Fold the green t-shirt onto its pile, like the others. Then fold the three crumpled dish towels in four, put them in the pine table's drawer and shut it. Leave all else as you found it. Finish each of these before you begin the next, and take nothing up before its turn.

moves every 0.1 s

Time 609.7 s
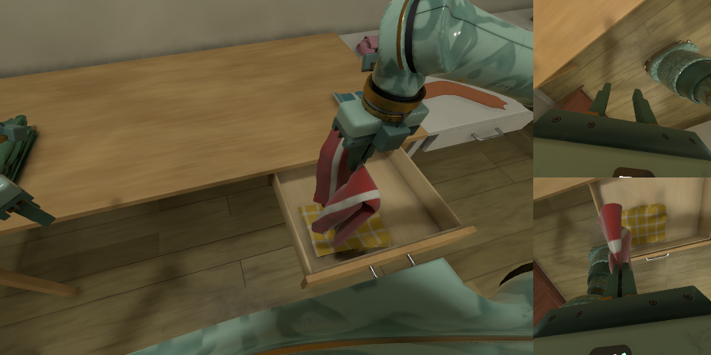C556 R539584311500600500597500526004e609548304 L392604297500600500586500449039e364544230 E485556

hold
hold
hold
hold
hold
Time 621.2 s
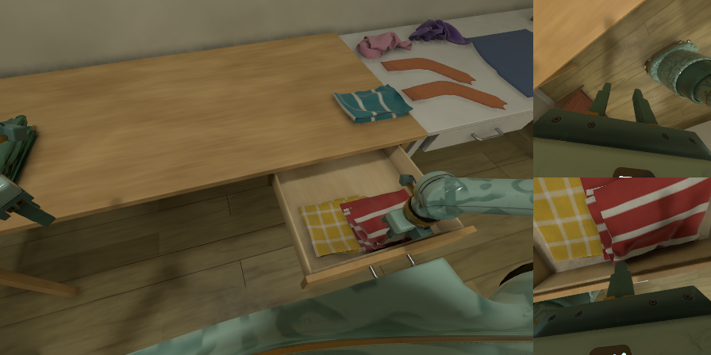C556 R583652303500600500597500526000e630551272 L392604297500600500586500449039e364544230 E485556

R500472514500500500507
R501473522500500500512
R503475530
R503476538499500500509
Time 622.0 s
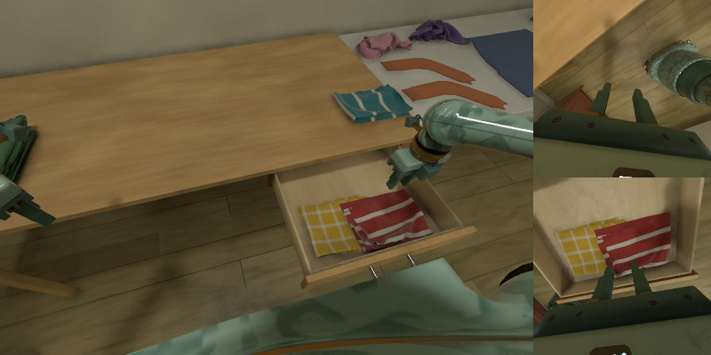C556 R585631330500600500597500526030e627553278 L392604297500600500586500449039e364544230 E485556

R505484551
R504486548
R502492530
hold
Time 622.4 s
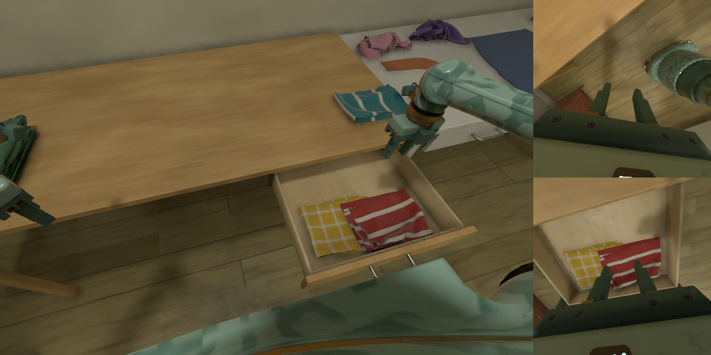C556 R586624351499600499596501526040e620559287 L392604297500600500586500449039e364544229 E485556

hold
hold
hold
hold
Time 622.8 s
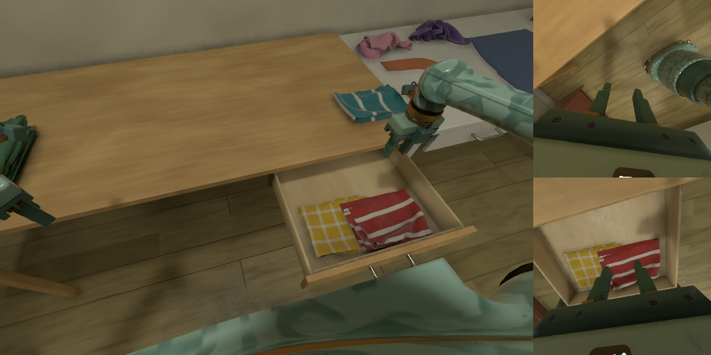C556 R586624351500600500597500526040e620559288 L392604297500600500586500449039e364544230 E485556

hold
B503500500
B506500500
R500500501 B509501500
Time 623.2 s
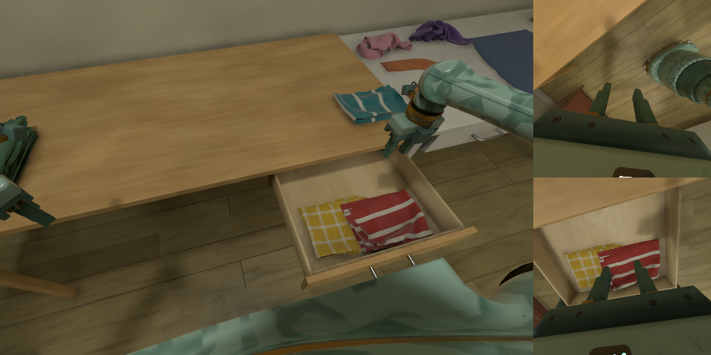C556 R586624351500600500597500526040e620559288 L392604297500600500586500449039e364544230 E485556

B512501500
B515501500
B518502501
B521502501
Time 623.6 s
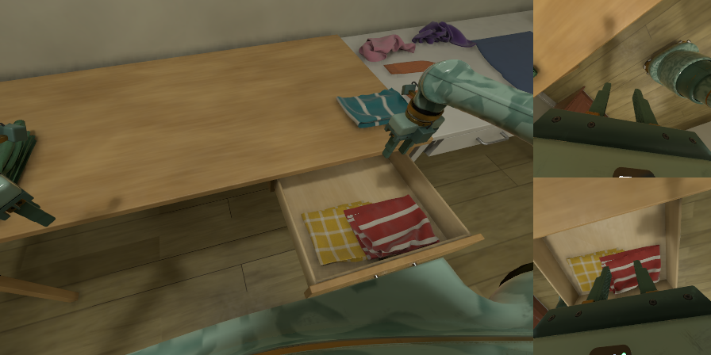C556 R587624351500600500597500526040e619559289 L392604297500600500586500449039e364544231 E485556

B523502500
B525502500
B527503501
B529503501
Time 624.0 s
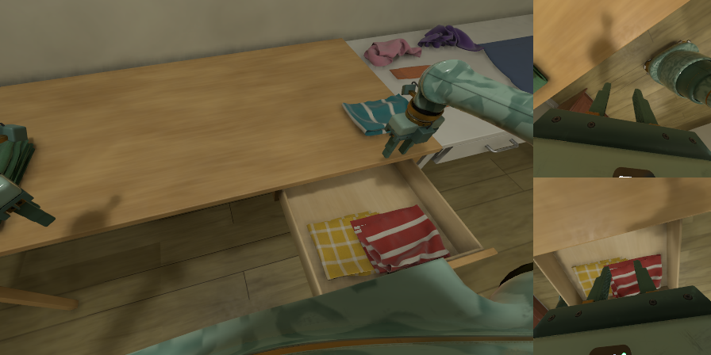C556 R586624351500600500597500526040e620559288 L392604297500600500586500449039e364544230 E485556

B530503500
B530503500
B531503501
B531502501
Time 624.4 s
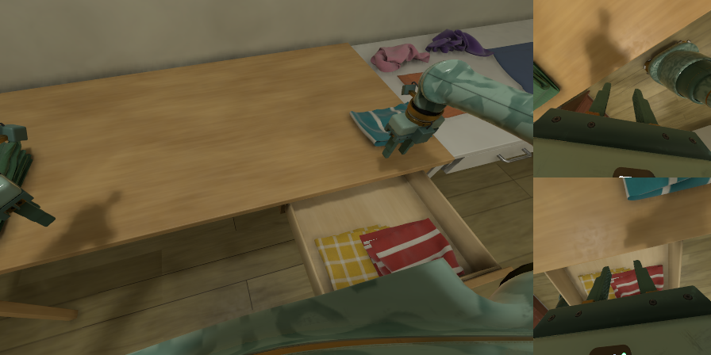C556 R586624351500600500597500526040e620559288 L392604297500600500586500449039e364544230 E485556

B531502501
B530503501
B529503500
B528503500
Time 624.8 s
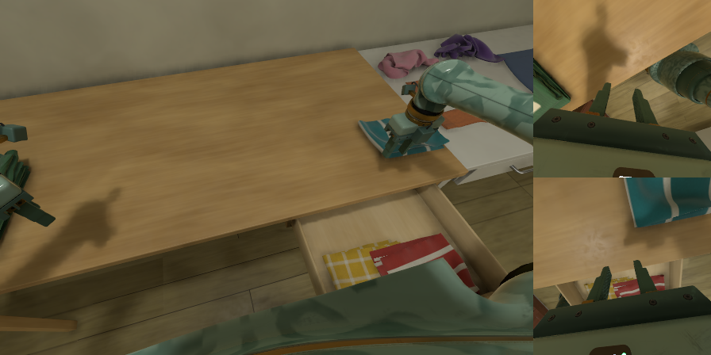C556 R587624351500600500597500526040e620559287 L392604297500600500586500449039e364544230 E485556

B527502501
B525502501
B522502500
B519502500
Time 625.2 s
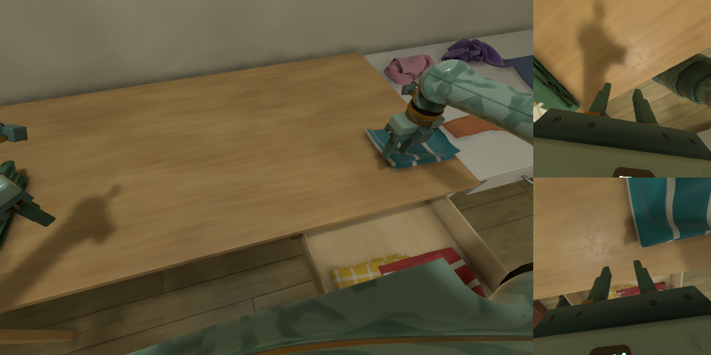C556 R587624351500600500597500526040e620559287 L392604297500600500586500449039e364544229 E485556

B517502500
B515501500
B512501501
B508501501
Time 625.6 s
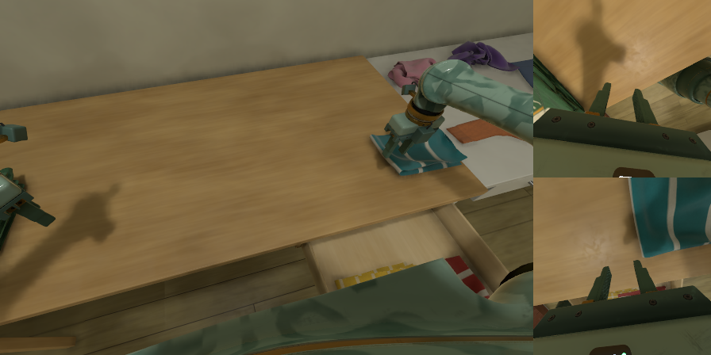C556 R587624351500600500597500526040e620559288 L392604297500600500586500449039e364544230 E485556

B505501500
hold
hold
hold
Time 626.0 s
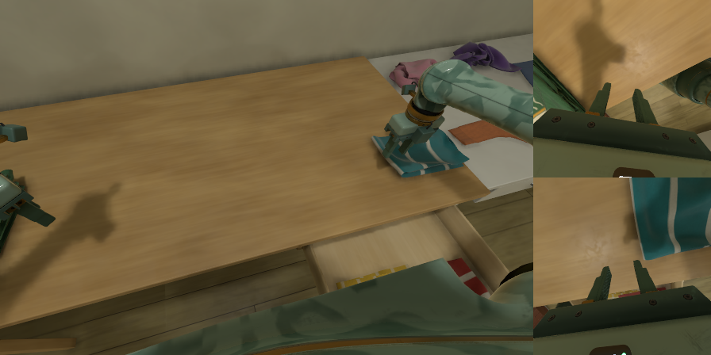C556 R587624351500600500597500526040e620559287 L392604297500600500586500449039e364544230 E485556

hold
R500500500
R503501503
R506503506500500499507
R511505511501500498500
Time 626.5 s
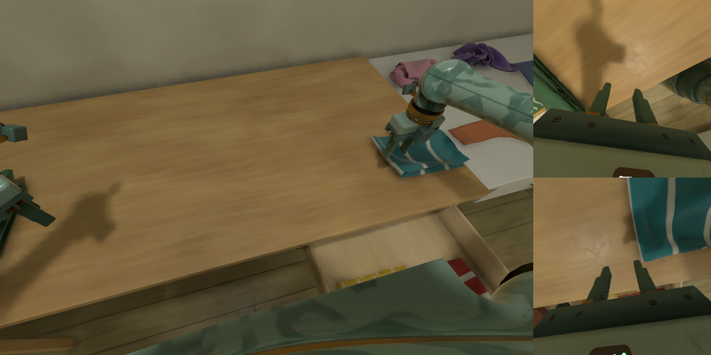C556 R588625352500600500597500526048e619560288 L392604297500600500586500449039e364544230 E485556

R515507516501500498505
R518508519501501498500
R519508520501501497505
R519508520501500497500
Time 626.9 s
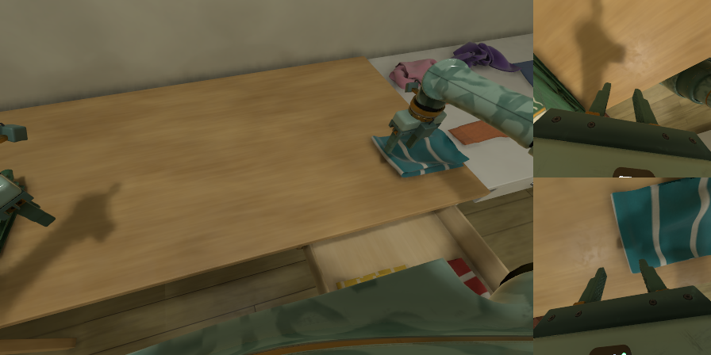C556 R595628360503600500597496525058e616563292 L392604297500600500586500449039e364544230 E485556

R516508518501500497500
R513506513
R509503509501500498500
R505501504
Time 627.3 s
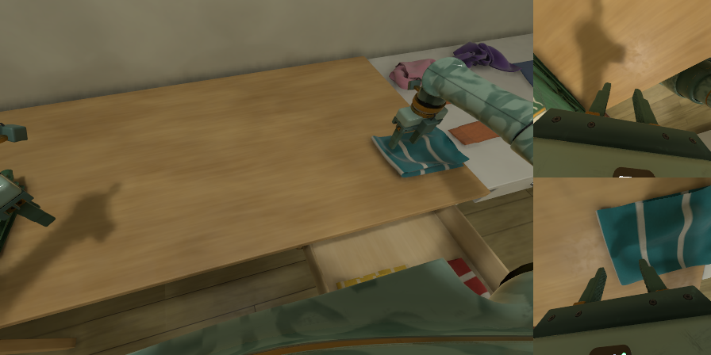C556 R601631366506600501597494525058e612565295 L392604297500600500586500449039e364544230 E485556

R501501501501500499503
hold
R500500499500500500500
hold
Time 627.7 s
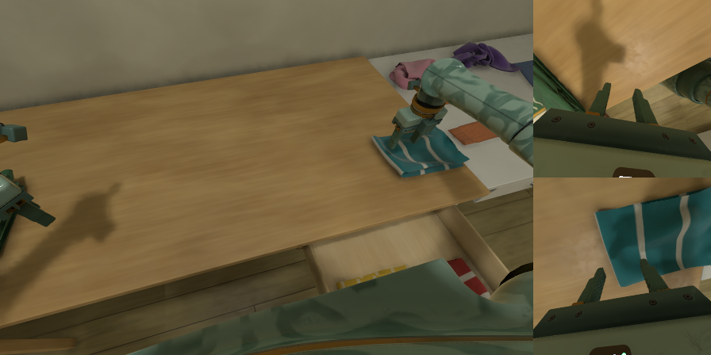C556 R601631366507600502597493525061e611565295 L392604297500600500586500449039e364544230 E485556

hold
R500499500
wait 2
R500507500500500499497
R499514501
R499518501501500499500
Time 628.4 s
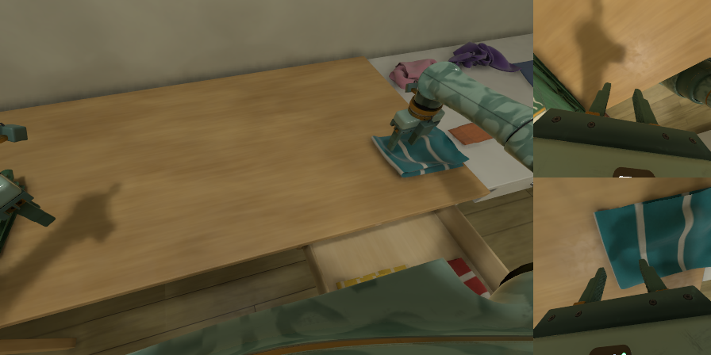C556 R601634367508600501597492525058e610567296 L392604297500600500586500449039e364544230 E485556

R500517501
R500516500
R500515499
R500515499
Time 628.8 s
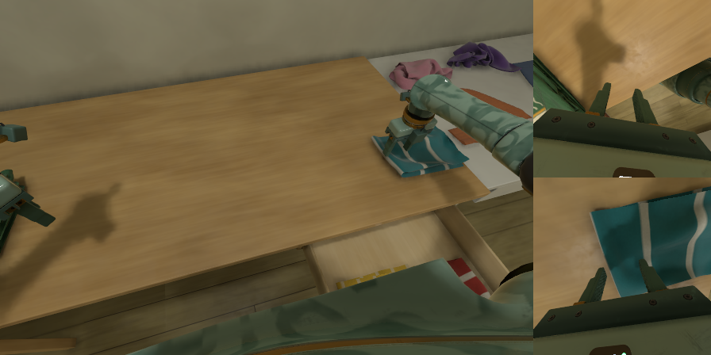C556 R601641367508600502596492525058e608570296 L392604297500600500586500449039e364544230 E485556

R500515500
R500515500
R500513499
R500508499
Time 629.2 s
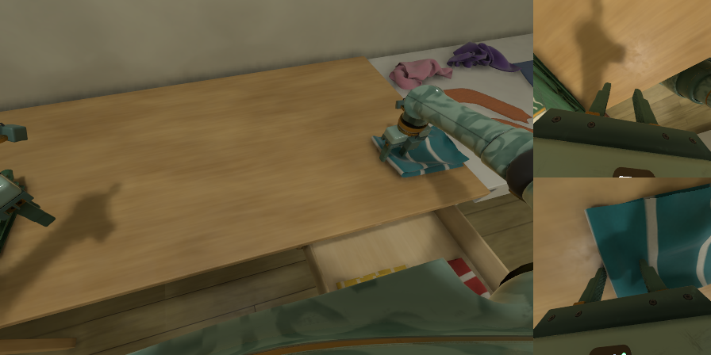C556 R600648367508600502596492525058e605572297 L392604297500600500586500449039e364544230 E485556

hold
hold
hold
R502502500500500499493
R504502501500500498486
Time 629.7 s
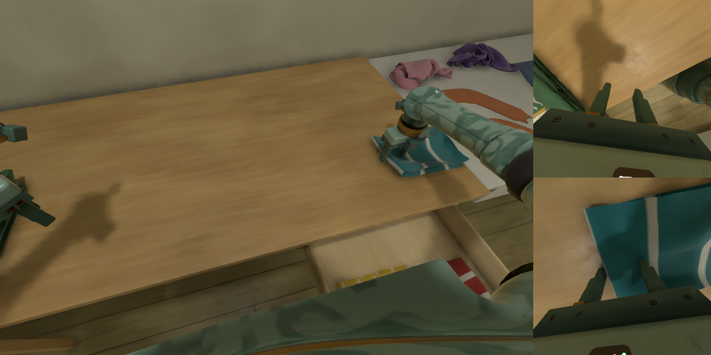C556 R600648367508600502596492525051e605573297 L392604297500600500586500449039e364544230 E485556

R506502501
R506501502501500498492
R507502502
R506502501500500498493
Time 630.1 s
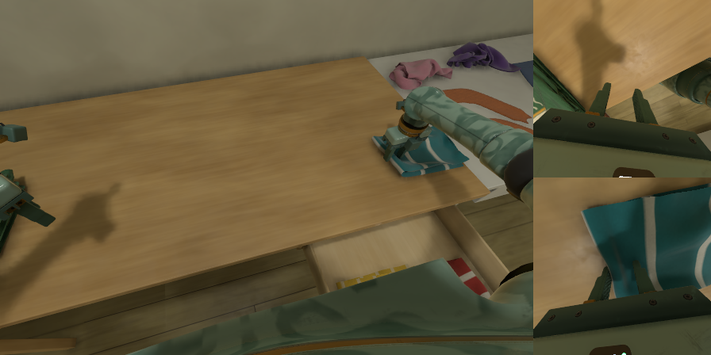C556 R602648368509600503596491525037e605573297 L392604297500600500586500449039e364544230 E485556

R507502502
R507502502501501498492
R507502502
R506502501501500499492
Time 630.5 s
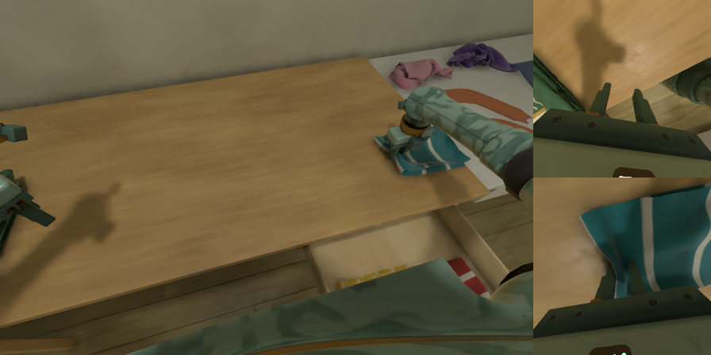C556 R604648368511599503596489525023e605572298 L392604297500600500586500449039e364544230 E485556

R506502501500500498500
R505502501500500498494
R505502501
R505502501500500499495
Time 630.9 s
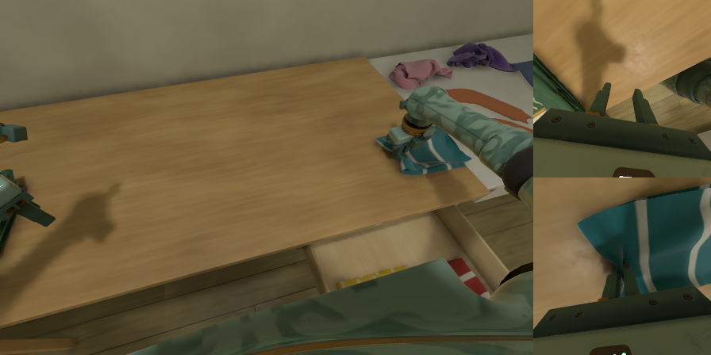C556 R606648369512599503596487525008e605572298 L392604297500600500586500449039e364544230 E485556

R505503501
R504503500
hold
hold
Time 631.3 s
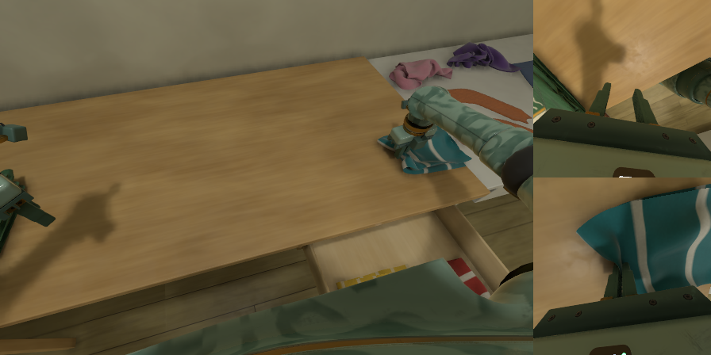C556 R607648369513599504596486525004e604572298 L392604297500600500586500449039e364544230 E485556

hold
R501497500
R501491500
R501484500
R501480500
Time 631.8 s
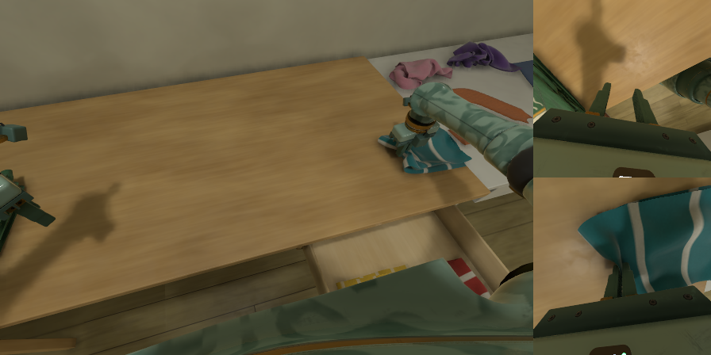C556 R608645369513599503596486525004e606571297 L392604297500600500586500449039e364544230 E485556

R502477500
R503475500
R506472501500500501500
R507470501500500502500
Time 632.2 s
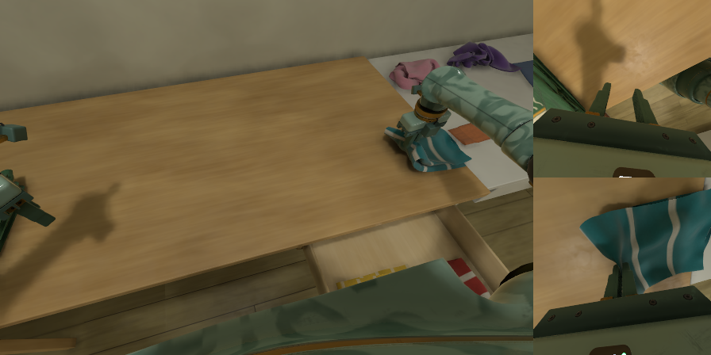C556 R609634369513599504596487525004e610566296 L392604297500600500586500449039e364544230 E485556

R508469501499500502500
R508468500499500502500
R507468500499500502500
R508468500499500503500
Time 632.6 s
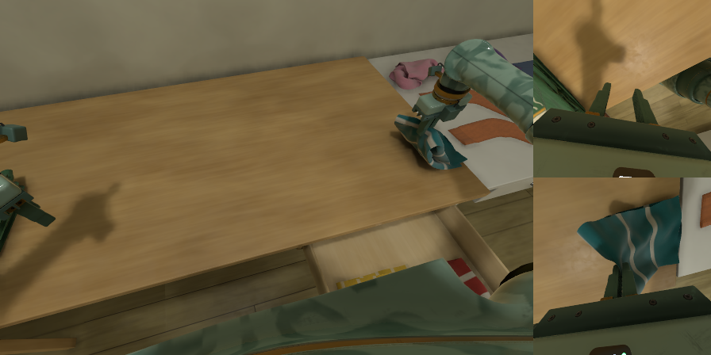C556 R612621369510599503596489525004e613561296 L392604297500600500586500449039e364544230 E485556

R508468499499500503500
R507467499499501502500
R505469498499500502500
R504471497499500503500
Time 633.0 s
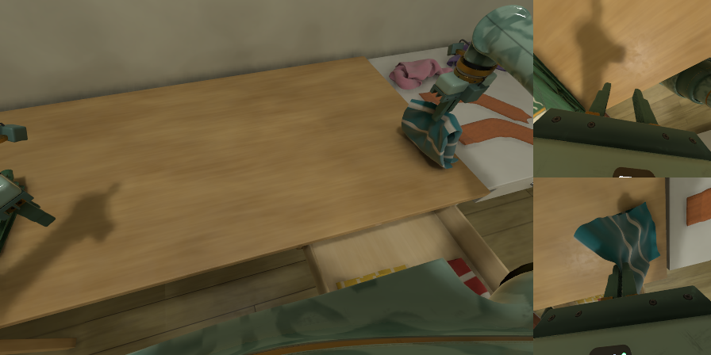C556 R615607369507600502597493525004e615556296 L392604297500600500586500449039e364544230 E485556

R503473496
R501474495500500502500
R500476494499500502500
R500477493499500502500
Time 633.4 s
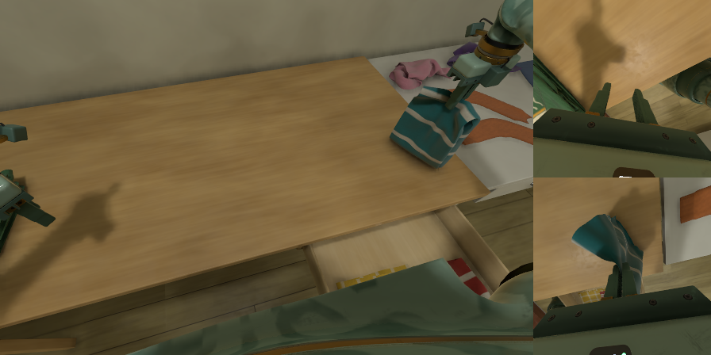C556 R616596367504600501597496525004e617551295 L392604297500600500586500449039e364544230 E485556

R500479491499500502500
R500480490
R498482489499500502500
R497484489
